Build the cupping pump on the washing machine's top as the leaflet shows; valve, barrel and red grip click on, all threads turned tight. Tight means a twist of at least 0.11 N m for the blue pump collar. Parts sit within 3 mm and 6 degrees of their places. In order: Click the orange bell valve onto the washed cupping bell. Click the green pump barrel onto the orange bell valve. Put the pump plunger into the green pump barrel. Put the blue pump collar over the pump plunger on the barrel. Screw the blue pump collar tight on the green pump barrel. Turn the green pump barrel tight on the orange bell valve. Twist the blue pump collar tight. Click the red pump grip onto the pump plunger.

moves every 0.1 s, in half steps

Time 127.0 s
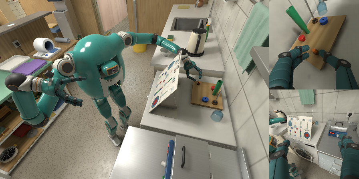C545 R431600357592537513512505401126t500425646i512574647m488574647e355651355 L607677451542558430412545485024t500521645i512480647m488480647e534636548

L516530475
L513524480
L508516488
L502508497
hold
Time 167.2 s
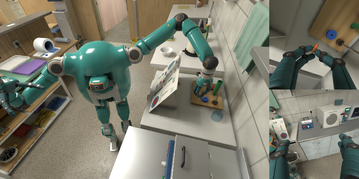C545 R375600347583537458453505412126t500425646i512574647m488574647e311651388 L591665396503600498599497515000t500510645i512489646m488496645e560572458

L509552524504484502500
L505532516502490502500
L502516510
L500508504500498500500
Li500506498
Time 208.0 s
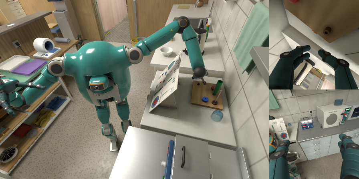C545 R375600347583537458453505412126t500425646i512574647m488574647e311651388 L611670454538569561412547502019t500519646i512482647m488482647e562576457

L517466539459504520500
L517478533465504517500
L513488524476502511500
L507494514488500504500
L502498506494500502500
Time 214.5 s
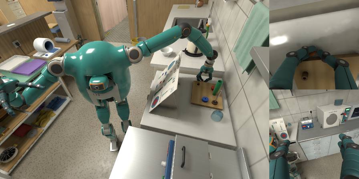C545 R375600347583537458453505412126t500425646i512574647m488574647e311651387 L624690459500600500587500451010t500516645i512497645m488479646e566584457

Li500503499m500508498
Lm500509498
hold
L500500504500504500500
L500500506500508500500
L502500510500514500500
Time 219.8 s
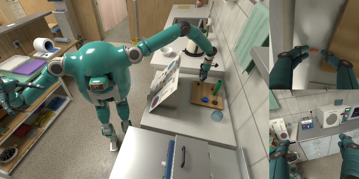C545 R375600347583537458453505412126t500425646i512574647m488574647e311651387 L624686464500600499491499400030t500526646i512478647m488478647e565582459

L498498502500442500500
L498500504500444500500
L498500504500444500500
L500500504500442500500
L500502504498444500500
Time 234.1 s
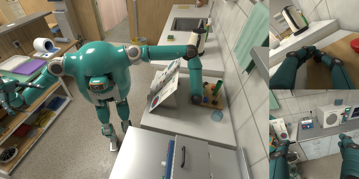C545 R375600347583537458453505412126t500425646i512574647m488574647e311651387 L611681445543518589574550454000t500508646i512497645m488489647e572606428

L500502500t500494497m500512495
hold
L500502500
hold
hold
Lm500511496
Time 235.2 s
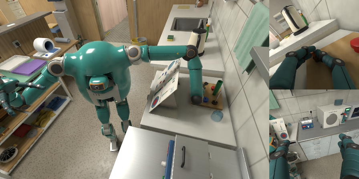C545 R375600347583537458453505412126t500425646i512574647m488574647e311651387 L611681445543518589574550454002t500511646i512495644m488487647e572606428

Lt500508500i500490501m500493500
Li500490502m500496500
Li500492501m500498499
Li500495501
Lm500501500
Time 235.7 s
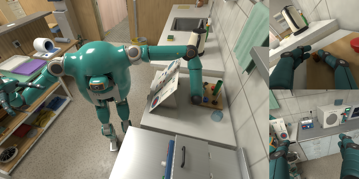C545 R375600347583537458453505412126t500425646i512574647m488574647e311651387 L611681445543518589574550454018t500519646i512484646m488482646e572606428

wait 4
L500498500
hold
hold
Li500499500
L500500500496500502500t500503500i500496500m500497500
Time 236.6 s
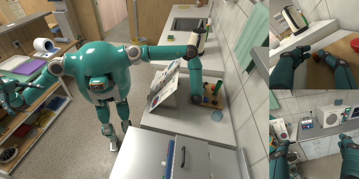C545 R375600347583537458453505412126t500425646i512574647m488574647e311651387 L611681445543518589574550454018t500519646i512483646m488483647e572606428

L500500500492502504500
L502498502486504511500
L502498504479506515500i500499500
L502496504473506519500
L502498504471506521500
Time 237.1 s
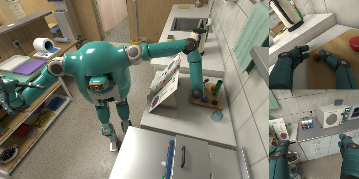C545 R375600347583537458453505412126t500425646i512574647m488574647e311651387 L611681445543536582566549443024t500522646i512479647m488480647e571598437

L502502504473506519500
L502504504477506517500
L500504502482504513500
L500502502488502508500
hold
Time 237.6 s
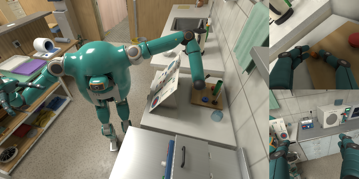C545 R375600347583537458453505412126t500425646i512574647m488574647e311651387 L611682446540557571557545431024t500522646i512479647m488480647e569590447

hold
hold
Lt500494500i500505500m500505500
hold
L500500498t500494500i500505500m500505500
Lt500494500i500505500m500506500
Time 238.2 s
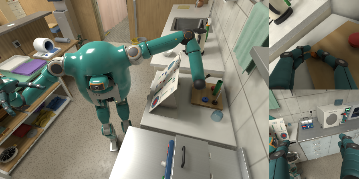C545 R375600347583537458453505412126t500425646i512574647m488574647e311651387 L611682446540558571557545431014t500516646i512484647m488484647e569590448

Lt500494500i500505500m500506500
Lt500494500i500505500m500506500
Lt500494500i500505500m500501500
Lt500499499i500505500
Li500505500m500501499
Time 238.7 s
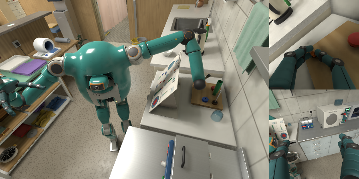C545 R375600347583537458453505412126t500425646i512574647m488574647e311651387 L611682445540558571557545431004t500510646i512491647m488486648e569590447

Li500505500
Lt500493498i500502499m500506498
Lt500488496i500504497m500509497
Lt500485494i500506496m500512495
Lt500488495m500513495
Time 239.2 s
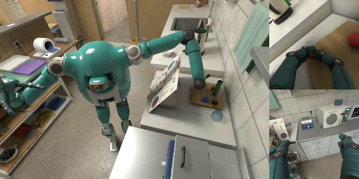C545 R375600347583537458453505412126t500425646i512574647m488574647e311651387 L611682446540558571557545431000t500507645i512497644m488486648e569590447

Lt500490495
Li500503499
Lm500514494
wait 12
L500496500
L500494500
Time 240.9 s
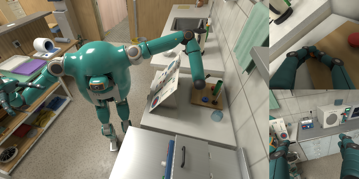C545 R375600347583537458453505412126t500425646i512574647m488574647e311651387 L612682446540558571557545431000t500507645i512498644m488486648e569590448

L500492500
L500490500t500491496m500515494
L500488500
L500488500
L500486500
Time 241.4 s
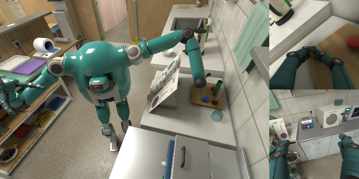C545 R375600347583537458453505412126t500425646i512574647m488574647e311651387 L611679445540558571557545431000t500507645i512498644m488486648e569589449

L500482502
L500480500
L500468492500506500500
L501452478500514500500
L500440456500524500500
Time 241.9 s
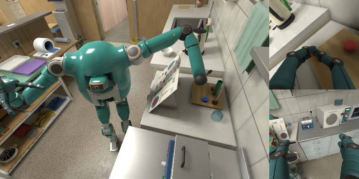C545 R375600347583537458453505412126t500425646i512574647m488574647e311651387 L612671443544558569553545428000t500507645i512498644m488486648e567585454

L502434434500534500500
L503442414502542500500
L504454400502546500500
L506470394500548498500
L506484392500548498500
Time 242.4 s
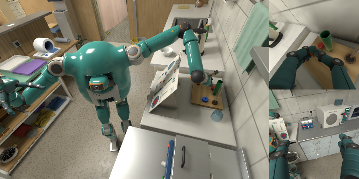C545 R375600347583537458453505412126t500425646i512574647m488574647e311651387 L613657419567558546521545413000t500507645i512498644m488486648e566584455

L504494392500548500500
L506504392500548500500
L506520396500548500500
L507532404500546500500
L503536430500538500500
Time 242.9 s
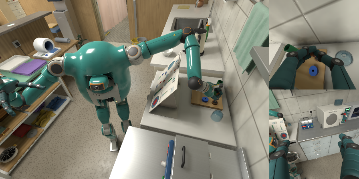C545 R375600347583537458453505412126t500425646i512574647m488574647e311651387 L615660389581558513481545413000t500507645i512498644m488486648e569588446

L502534458500528500500
L501526480498516500500
L502518490498508500500t500492497m500516493
hold
L500502500
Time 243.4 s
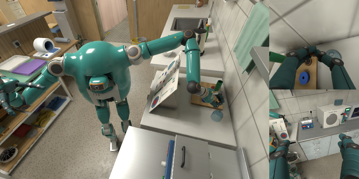C545 R375600347583537458453505412126t500425646i512574647m488574647e311651387 L616666382582558501469545416000t500507645i512498644m488487647e570590443

hold
hold
L500500494
L497500484
L493500472502500498500
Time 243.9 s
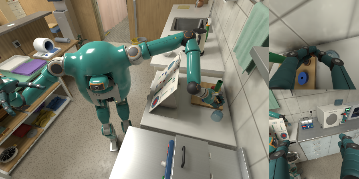C545 R375600347583537458453505412126t500425646i512574647m488574647e311651387 L615666379582558501469545416000t500508646i512498644m488487647e570590442

L491502464
L493506462e501510462
L493508464502500498500e501508462
L493510474e501510472
L498514488e499512482
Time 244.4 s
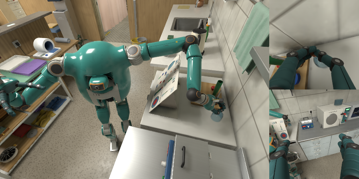C545 R375600346583537458453505412126t500425646i512574647m488574647e311651387 L613668371582557502469547417000t500508646i512498644m488487647e570594433

L500508496
hold
hold
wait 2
L500504500
L500508500502500500500
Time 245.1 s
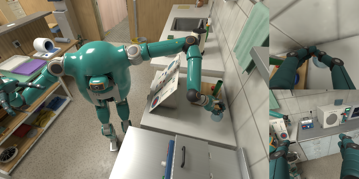C545 R375600347583537458453505412126t500425646i512574647m488574647e311651388 L613669371582557502469547417000t500508646i512498644m488487647e570595432

L500508500
L500508500
L500510500
L500510500
L500500500
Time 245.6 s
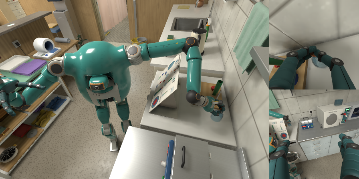C545 R375600347583537458453505412126t500425646i512574647m488574647e311651388 L613671371583556502470548417000t500507646i512498644m488487647e571596431

hold
hold
hold
hold
hold
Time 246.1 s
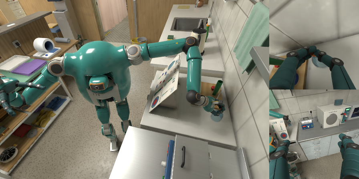C545 R375600347583537458453505412126t500425646i512574647m488574647e311651388 L613670371583556502469548418000t500507646i512498644m488487647e571595431

hold
L500504500
L500508500
L500512500498500500500
L500516500
L500516500
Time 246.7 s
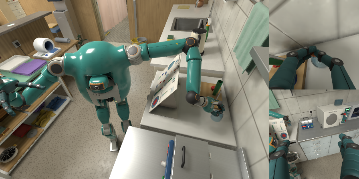C545 R375600347583537458453505412126t500425646i512574647m488574647e311651388 L613672371583556502470547417000t500507645i512498644m488486647e571596431

L500518500
L500520500
L500522502
L502518502
hold
hold
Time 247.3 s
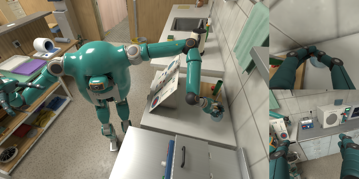C545 R375600347583537458453505412126t500425646i512574647m488574647e311651388 L613674370583556501470547417000t500506645i512498644m488485647e571597430

L500510502t500495498i500502499m500516494
L500506502t500498499i500501499m500507497
L500502500t500501500i500499500m500499500
L500498500t500502500i500498500m500498500
L498492500t500503500i500497500m500498500
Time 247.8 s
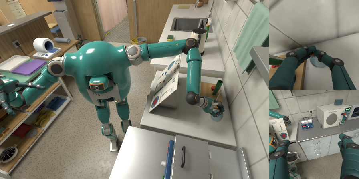C545 R375600347583537458453505412126t500425646i512574647m488574647e311651388 L613673370583556502470547417001t500508645i512496644m488483648e571597430

L492486500t500504500i500496500m500497500
L488480500t500512500i500488501m500492499
L486476503t500519500i500480502m500485499
L487472514496496500500t500519500i500478502m500485499
L491466530492492500500t500513500m500492500
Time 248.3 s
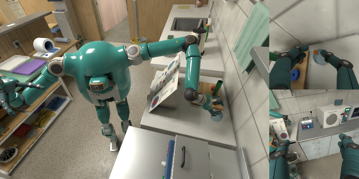C545 R375600347583537458453505412126t500425646i512574647m488574647e311651387 L610666372582557502471545416038t500528645i512475646m488469647e570594433

L494458552486486501500m500498500
L499452572480480501500i500496500m500501500
L505454584474476501500
L513464592470472501500
L521474593470472499500
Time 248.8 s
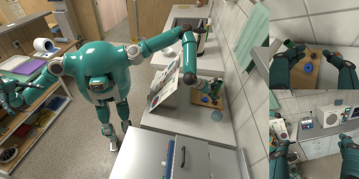C545 R375600347583537458453505412126t500425646i512574647m488574647e311651388 L611655394581558506490524403045t500532645i512469646m488468647e567584453

L529484593470472499500e471474579
L535494589472474497500e472482569
L537504579476478497500
L534510561482484497500
L528512541490490498500
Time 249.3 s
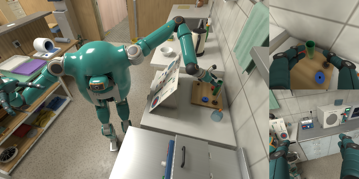C545 R375600347583537458453505412126t500425646i512574647m488574647e311651388 L620655415581557510511501401045t500532645i512469646m488468647e560579469

L517510523496496500500
L510506512498498500500
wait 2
L500500500
hold
L500502500
L506508500
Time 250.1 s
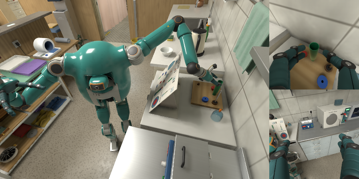C545 R375600347583537458453505412126t500425646i512574647m488574647e311651388 L622656417581557510512500401045t500532645i512469646m488468647e559579470

L514514501
L522522503
L524528503
L518524501
L512516502
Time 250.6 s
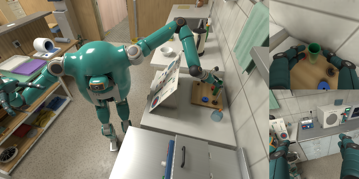C545 R375600347583537458453505412126t500425646i512574647m488574647e311651388 L627662418581558510512500401045t500532645i512469646m488468647e562580466

hold
hold
hold
Lt500495500i500505500m500505500
hold
Lt500495500i500505500m500505500
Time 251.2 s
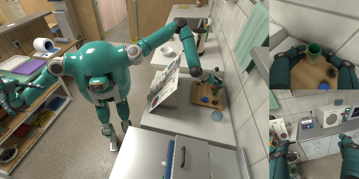C545 R375600347583537458453505412126t500425646i512574647m488574647e311651388 L628663418581557510512500401039t500528645i512472646m488472647e562580466

Lt500495500i500505500m500505500
Lt500495500i500505500m500505500
Lt500496500i500505500m500505500
Lt500496500i500505500m500505500
Lt500501500i500499500m500505500
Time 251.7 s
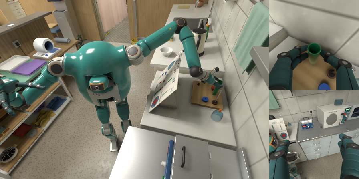C545 R375600347583537458453505412126t500425646i512574647m488574647e311651388 L628663418581557510512500401028t500523646i512478647m488478647e562580466

Lt500495499i500503499m500504499
Lt500484494i500511496m500511496
Lt500475489i500518493m500517493
Lt500481492i500514495m500514495
Lt500481492i500515495m500514495
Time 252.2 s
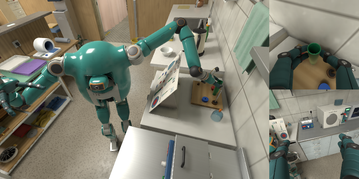C545 R375600347583537458453505412126t500425646i512574647m488574647e311651388 L628663418581558510512500401024t500521645i512479646m488480646e562580466

Lt500481493
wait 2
L500494500
L500488500
L500482500
L500476500
L500468500
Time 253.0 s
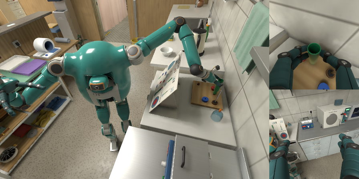C545 R375600347583537458453505412126t500425646i512574647m488574647e311651388 L628659418581558510512500401024t500521645i512479646m488480646e561579468

L496464500
L480466495e491498520
L460466487e491500520
L439458472e494500512
L428450455
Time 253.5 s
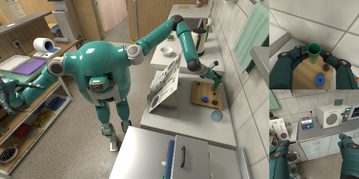C545 R375600347583537458453505412126t500425646i512574647m488574647e311651388 L620649415581558510512500401024t500521645i512479646m488480646e558578473

L430448435t500479491i500517495m500517494
L437456416t500476490i500519494m500519493
L456468402t500474488i500521493m500521492
L478482391i500521492
L504498390
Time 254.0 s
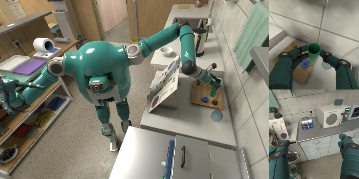C545 R375600347583537458453505412126t500425646i512574647m488574647e311651388 L606638391581557510512500401023t500521645i512480646m488480646e566582456

L524510399
L531516425498500498500
L528518451
L521512473
L513508486
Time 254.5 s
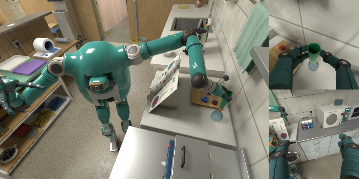C545 R375600347583537458453505412126t500425646i512574647m488574647e311651388 L612642373581557510512500401023t500521645i512480646m488480646e569588439

hold
hold
hold
L500502500
L498506500502500502500
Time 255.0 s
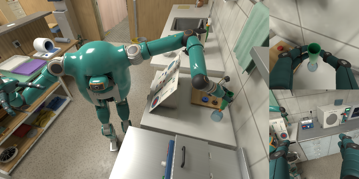C545 R375600347583537458453505412126t500425646i512574647m488574647e311651388 L613642372581557510512500401023t500521645i512480646m488480646e569589438

L498510500502500504500
L500510500
L500510500
L500510500
L500510500502500502500
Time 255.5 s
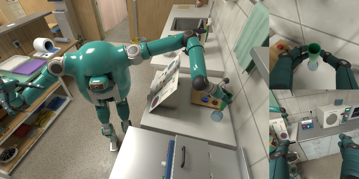C545 R375600347583537458453505412126t500425646i512574647m488574647e311651388 L613645372580558510512501401023t500521645i512480646m488480646e570589437

L500510500
L500510500500500500500
L500510500
L500512498
L500512498
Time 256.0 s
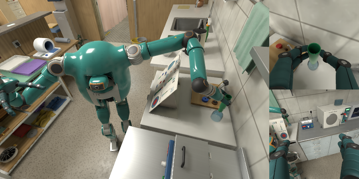C545 R375600347583537458453505412126t500425646i512574647m488574647e311651388 L613648372580559511512501401023t500521645i512480646m488480646e570590437

L500510500
L500510500
L500510500
L500510500
L500512500
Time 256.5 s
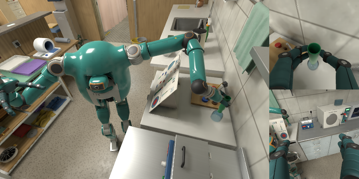C545 R375600347583537458453505412126t500425646i512574647m488574647e311651388 L613651372580558511512501401023t500521645i512480646m488480646e570591436

L500514500
L500516500
L500516500
L500518500
L502522500
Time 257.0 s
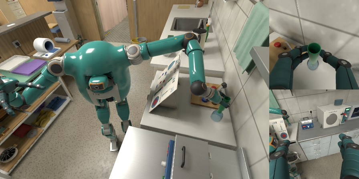C545 R375600347583537458453505412126t500425646i512574647m488574647e311651388 L613652372581558510512501401023t500521645i512480646m488480646e570592435

L502522500
hold
L500514500
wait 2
L500510500
L500506500
L500498500
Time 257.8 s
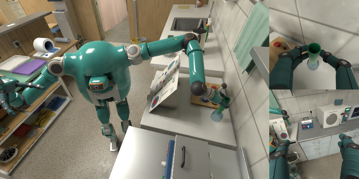C545 R375600347583537458453505412126t500425646i512574647m488574647e311651388 L613653372581558511512501401023t500521645i512480646m488480646e570592435

L498488500
L486486499
L472488499
L464494497
L464498497
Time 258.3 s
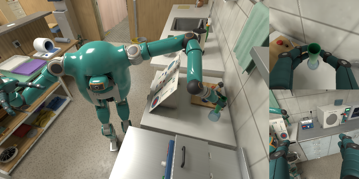C545 R375600347583537458453505412126t500425646i512574647m488574647e311651388 L607650371580559510512501401023t500521645i512480646m488480646e570591435

L466504495
L470508495
L482512499e500498488
L494514500
L500510500
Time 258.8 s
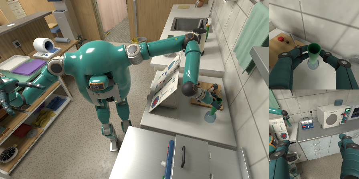C545 R375600347583537458453505412126t500425646i512574647m488574647e311650388 L601653371580559510512501401023t500521645i512480646m488480646e570591433

L500512502
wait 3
L500506500t500487495i500511496m500511496
L500504500t500499500i500501500m500501500
L500502500t500501500i500499500m500499500
Lt500502500i500497500m500497500
L500500500t500503500i500496500m500496500
L500496502t500508500i500492500m500492500
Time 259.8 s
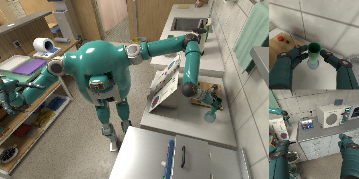C545 R375600347583537458453505412126t500425646i512574647m488574647e311651388 L601653371580559511512501401030t500524645i512477646m488477646e570591432

L494488500t500508500m500492500
L486482499
L476472497
L474464497i500499500
L490458506506508504500i500499500
